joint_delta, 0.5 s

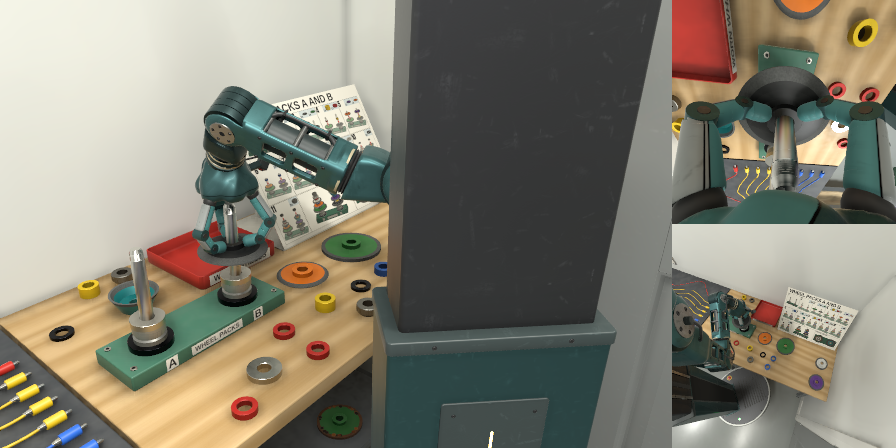R joints -75 1 113 -31 -87 -133, 223 309 122, 0 0 -100, -92 -38 0, 34, tips 0 -24 135, 22 13 136, -23 13 136. Torso joints 837. Base. Camera -628 198 541, 91 -6 -41, -7 -100 -1

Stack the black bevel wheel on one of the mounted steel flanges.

R500493477498528517485t500505498i491496495m511496495 B500500500
